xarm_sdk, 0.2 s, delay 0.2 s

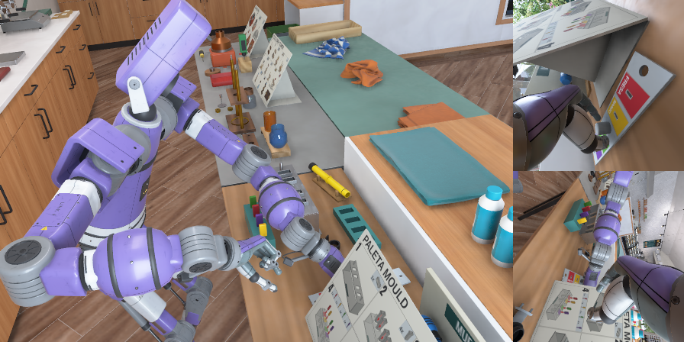R 487 -293 233, 64 0 -77, 0 100 0, 19, tips 15 23 124, 15 71 126, 6 43 74, -10 41 66. L 665 -84 26, 55 42 -72, -61 80 0, 18, tips 15 -24 124, 15 -70 125, 6 -43 74, -10 -40 66. Base. Camera 658 -947 926, -23 82 -53, 97 23 -8
right.set_servo_cartesian([486.6, -292.6, 233.0, -179.8, 39.6, -180.0])
right.set_gripper_position(169)
right.move_thumb(15.0, 22.9, 124.4)
right.move_index(14.8, 70.7, 125.5)
right.move_middle(6.5, 43.4, 73.6)
right.move_ring(-10.2, 40.6, 65.8)
left.set_servo_cartesian([665.1, -84.3, 25.8, 180.0, 44.0, -142.7])
left.set_gripper_position(159)
left.move_thumb(14.9, -23.9, 123.9)
left.move_index(15.5, -70.3, 125.2)
left.move_middle(6.5, -43.3, 74.4)
left.move_ring(-9.7, -40.2, 66.3)
base.move(0.0, 0.0, 0.0)

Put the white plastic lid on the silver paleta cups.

right.set_servo_cartesian([486.6, -292.6, 232.8, -179.8, 39.5, -180.0])
right.set_gripper_position(170)
right.move_thumb(15.2, 22.4, 124.4)
right.move_index(14.7, 70.3, 125.5)
right.move_middle(6.4, 43.5, 73.9)
right.move_ring(-10.2, 40.5, 65.5)
left.set_servo_cartesian([665.0, -84.4, 25.9, 180.0, 44.0, -142.7])
left.set_gripper_position(91)
left.move_thumb(15.0, -29.0, 123.9)
left.move_index(14.8, -63.3, 125.2)
left.move_middle(5.6, -43.3, 74.3)
left.move_ring(-9.8, -40.6, 66.1)
base.move(-0.2, -0.1, 0.0)
